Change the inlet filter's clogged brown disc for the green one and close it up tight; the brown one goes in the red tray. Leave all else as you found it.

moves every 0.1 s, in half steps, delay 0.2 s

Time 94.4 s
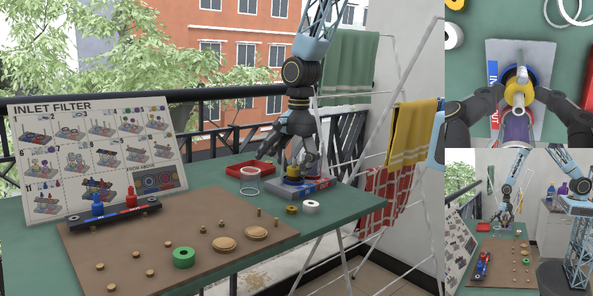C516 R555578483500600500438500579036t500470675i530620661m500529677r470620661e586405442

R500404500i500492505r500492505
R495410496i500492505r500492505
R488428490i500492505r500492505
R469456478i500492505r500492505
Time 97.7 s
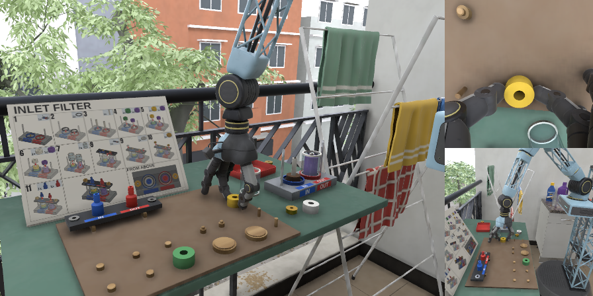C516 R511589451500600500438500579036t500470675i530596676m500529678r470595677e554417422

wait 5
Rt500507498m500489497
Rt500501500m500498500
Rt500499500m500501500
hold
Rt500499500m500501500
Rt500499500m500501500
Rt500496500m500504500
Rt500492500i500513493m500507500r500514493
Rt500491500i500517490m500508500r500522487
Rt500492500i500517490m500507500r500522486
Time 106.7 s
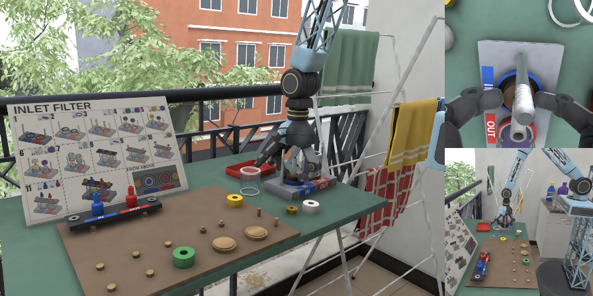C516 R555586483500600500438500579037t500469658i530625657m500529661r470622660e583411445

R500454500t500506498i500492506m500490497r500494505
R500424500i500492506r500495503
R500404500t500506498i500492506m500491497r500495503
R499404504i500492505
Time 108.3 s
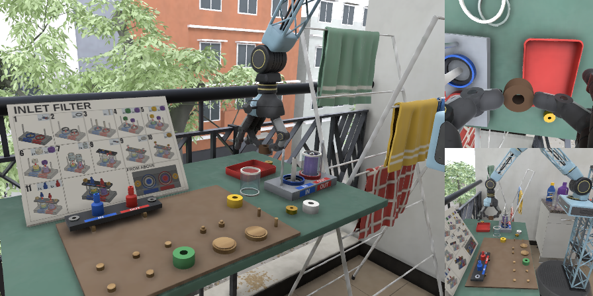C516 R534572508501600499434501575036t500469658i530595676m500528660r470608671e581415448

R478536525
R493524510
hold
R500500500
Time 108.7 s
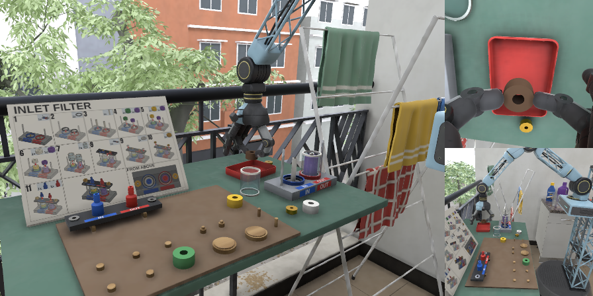C516 R526580517501600499433501574036t500469658i530595676m500528660r470608670e575428454

hold
hold
hold
R502518501
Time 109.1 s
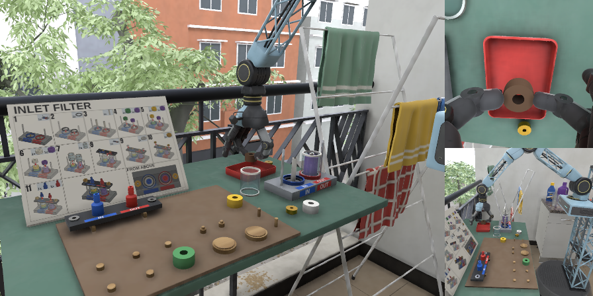C516 R526581518500600500433500574036t500469658i530595676m500528660r470608670e575429455

R503536503
R503546503
R501536502
R502520499
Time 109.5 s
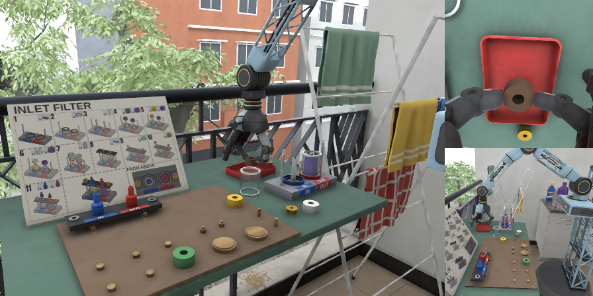C516 R526586518500600500433500574036t500469658i530595676m500528660r470608670e574431456

hold
hold
hold
hold
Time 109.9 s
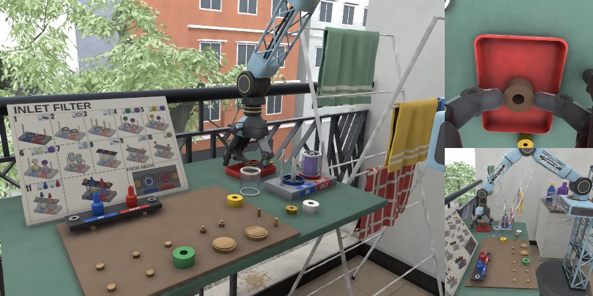C516 R526590518500600500433500574036t500469658i530595676m500528660r470608670e574434457

R500502500
R498508499
R498510499
hold
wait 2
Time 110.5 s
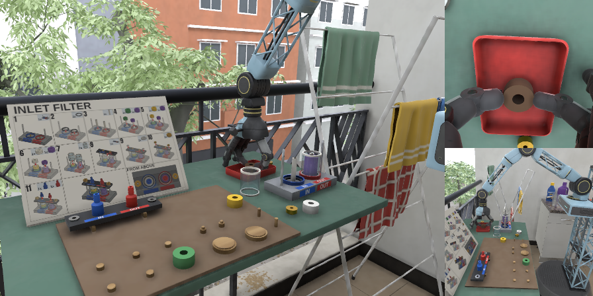C516 R526591518500600500433500574036t500469658i530595676m500528660r470608670e573435457

Rt500503499m500495499
Rt500501500m500499500
Rt500499500m500501500
Rt500499500
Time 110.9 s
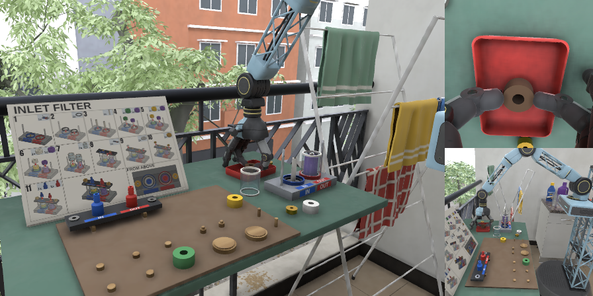C516 R526591518500600500433500574036t500469658i530595676m500528660r470608670e573435458

Rt500498499m500500499
Rt500498500m500501500
Rt500495500m500504499
Rm500505500
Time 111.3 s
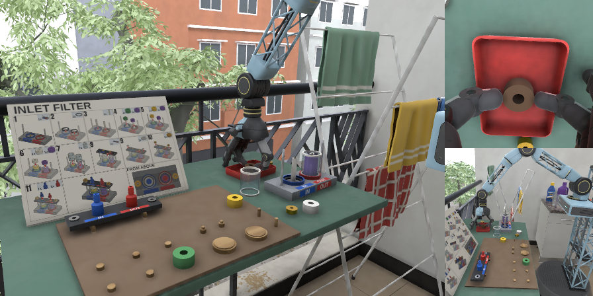C516 R526591518500600500433500574040t500467658i530595676m500530660r470608670e573435457

Rt500497500i500513493m500504500r500508495
Rt500499500i500519489r500511492
R500486500i500523485r500509494
R500464500i500516489r500505496
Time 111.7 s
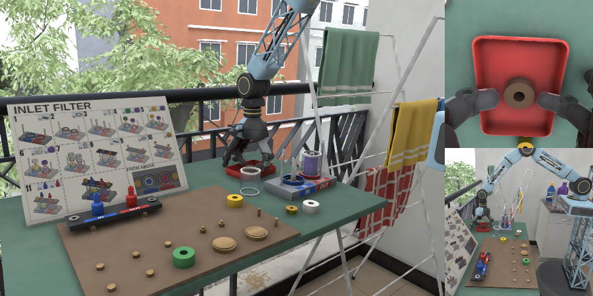C516 R526591518500600500433500574047t500463658i530597676m500534660r470609670e573435457

R497448489i500512491r500506495
R494450473500502500500i500507494r500508493
R483456445i500504496
R476460420500502500500
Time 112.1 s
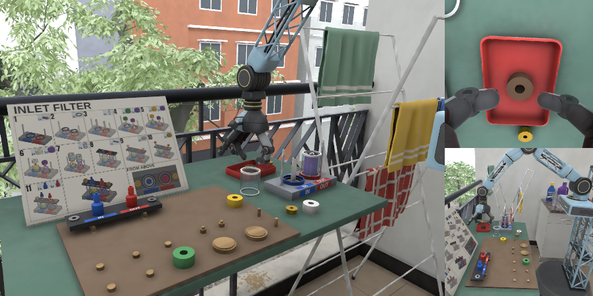C516 R526584517500600500433500574048t500463658i530621660m500534660r470619662e574431456

R472464406500502500500i500502499r500502498
R473470410
R472480412498502499500
R471490403498504499500
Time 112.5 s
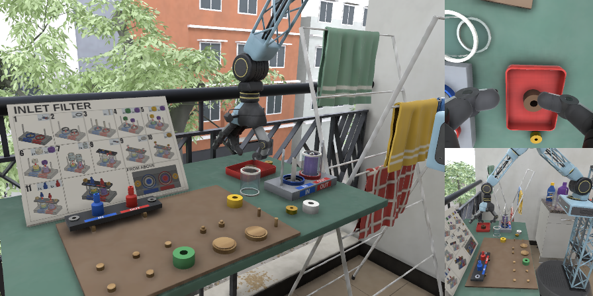C516 R521576501500600501434499575048t500463658i530625657m500534660r470624657e572420446

R468498392
R465500387498502499500
R465500387498502499500
R465500387500504500500
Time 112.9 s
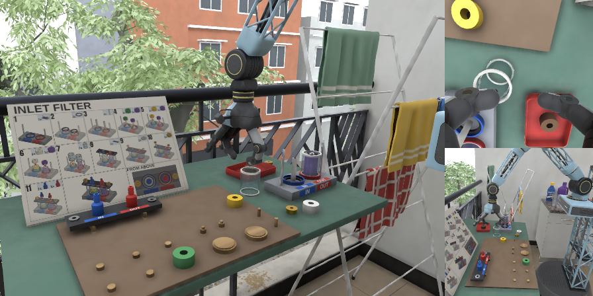C516 R515574481500600500435500576048t500463658i530625657m500534660r470625657e568414435

R465502387
R465502387500504500500
R466502390
R467502388498502499500
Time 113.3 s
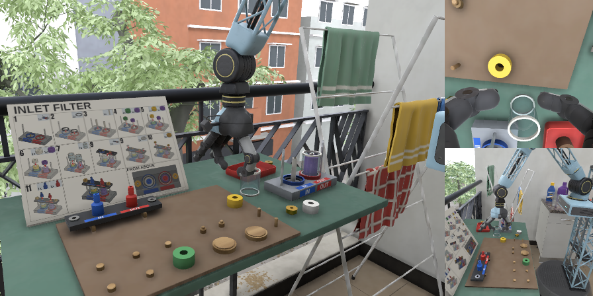C516 R508575458500600501437499578048t500463658i530625657m500534660r470625657e561409422

R467504388498502499500
R465502387
R465502387500502500500
R465502387500504500500
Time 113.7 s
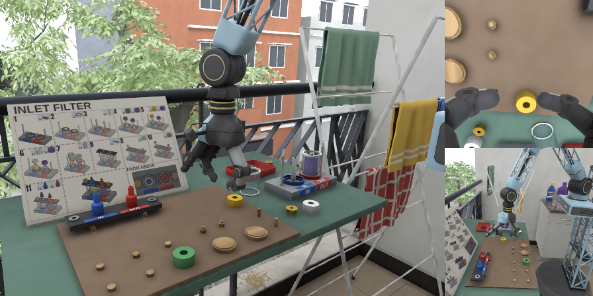C516 R501575436500600500439500579048t500463658i530625657m500534660r470625657e555407409

R465502387
R467502388500502500500
R467502388500502500500
R466502390500504500500
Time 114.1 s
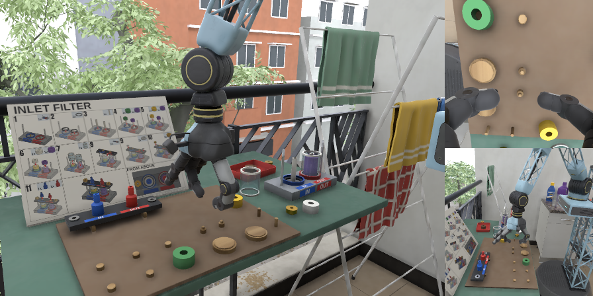C516 R494576413500600500440500580048t500463658i530625657m500534660r470625657e550407394

R468504398
R473508415
R481518438
R488528463499502502500
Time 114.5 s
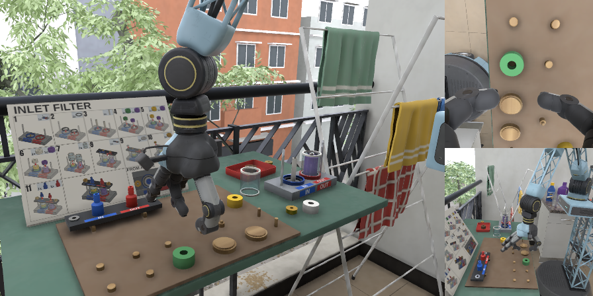C516 R487576391500600500442500581048t500463658i530625657m500534660r470625657e545408379

R494528484
R499514496
hold
hold
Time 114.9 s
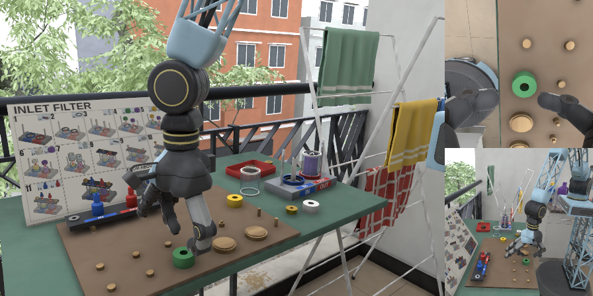C516 R485581384500600500443499582048t500463658i530625657m500534660r470625657e542411373

R499502510
R498510520
R499526518
R500542506
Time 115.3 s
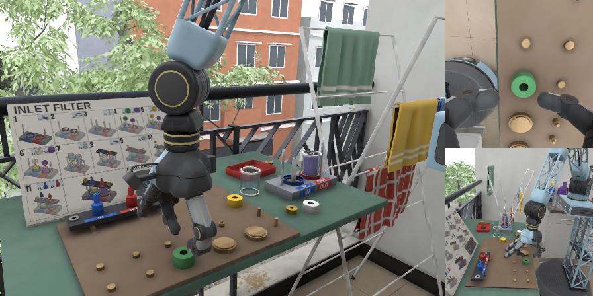C516 R485582385500600500443499582048t500463658i530625657m500534660r470625657e542411374

R500546500
R500538500
R499520502500500500500
hold
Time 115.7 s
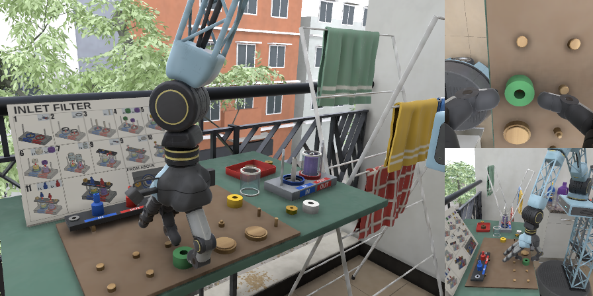C516 R485590387500600500443500582048t500463658i530625657m500534660r470625657e538417376

hold
hold
Rt500503500m500497500
Rt500505500m500495500
hold
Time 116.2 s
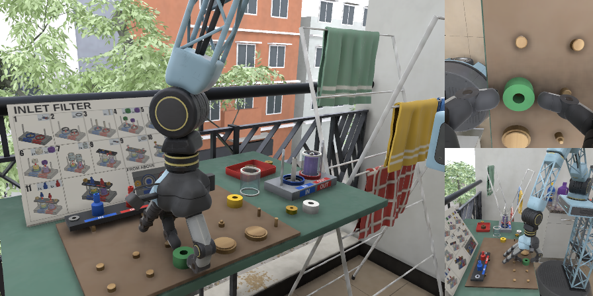C516 R485591387500600500443500582048t500463658i530625657m500534660r470625657e536419376

Rm500495500
Rt500505500m500495500
Rt500502499m500498499r500499501
Rt500505498i500496503m500493497r500494505
Rt500507497i500493506m500488495r500493506
